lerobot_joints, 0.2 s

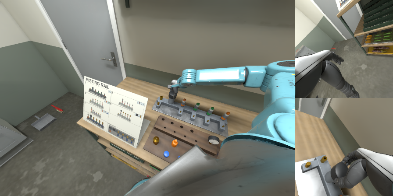R joints 91 80 -107 114 42 -60 81, 455 -438 980, 0 1 -100, 88 -48 0, 46, tips 16 16 124, 24 77 126, 7 77 125. L joints -58 34 11 112 23 -15 13, 150 399 754, 0 0 -100, -100 0 0, 96, tips 15 12 123, 21 -106 124, 4 -106 125. Torso joints 380. Base. Head -30 46. Camera 115 -40 1438, 61 -35 -71, -50 -87 0
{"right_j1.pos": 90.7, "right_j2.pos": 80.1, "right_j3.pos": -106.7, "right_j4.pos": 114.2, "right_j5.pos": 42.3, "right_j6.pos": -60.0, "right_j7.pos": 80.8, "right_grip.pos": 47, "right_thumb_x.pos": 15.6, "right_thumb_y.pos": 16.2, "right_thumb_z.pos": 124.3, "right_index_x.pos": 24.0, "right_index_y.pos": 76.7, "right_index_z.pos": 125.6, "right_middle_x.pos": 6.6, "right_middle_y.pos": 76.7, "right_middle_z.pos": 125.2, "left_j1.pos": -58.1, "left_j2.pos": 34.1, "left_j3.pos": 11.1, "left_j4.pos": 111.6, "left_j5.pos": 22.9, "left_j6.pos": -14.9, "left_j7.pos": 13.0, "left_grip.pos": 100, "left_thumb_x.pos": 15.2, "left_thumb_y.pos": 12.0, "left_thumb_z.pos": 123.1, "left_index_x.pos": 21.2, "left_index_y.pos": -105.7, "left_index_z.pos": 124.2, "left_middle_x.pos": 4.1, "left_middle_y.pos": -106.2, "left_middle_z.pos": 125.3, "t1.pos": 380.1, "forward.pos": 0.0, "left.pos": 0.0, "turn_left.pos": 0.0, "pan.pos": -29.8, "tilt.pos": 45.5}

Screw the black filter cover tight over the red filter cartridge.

{"right_j1.pos": 91.8, "right_j2.pos": 70.2, "right_j3.pos": -107.4, "right_j4.pos": 111.3, "right_j5.pos": 45.1, "right_j6.pos": -81.7, "right_j7.pos": 108.9, "right_grip.pos": 32, "right_thumb_x.pos": 18.4, "right_thumb_y.pos": 42.1, "right_thumb_z.pos": 118.2, "right_index_x.pos": 22.1, "right_index_y.pos": 61.9, "right_index_z.pos": 123.1, "right_middle_x.pos": 6.2, "right_middle_y.pos": 61.9, "right_middle_z.pos": 121.1, "left_j1.pos": -58.0, "left_j2.pos": 34.1, "left_j3.pos": 11.0, "left_j4.pos": 111.5, "left_j5.pos": 22.9, "left_j6.pos": -14.9, "left_j7.pos": 13.0, "left_grip.pos": 100, "left_thumb_x.pos": 15.2, "left_thumb_y.pos": 12.0, "left_thumb_z.pos": 123.1, "left_index_x.pos": 21.2, "left_index_y.pos": -105.7, "left_index_z.pos": 124.2, "left_middle_x.pos": 4.1, "left_middle_y.pos": -106.2, "left_middle_z.pos": 125.3, "t1.pos": 380.4, "forward.pos": 0.0, "left.pos": 0.1, "turn_left.pos": 0.0, "pan.pos": -29.8, "tilt.pos": 45.5}
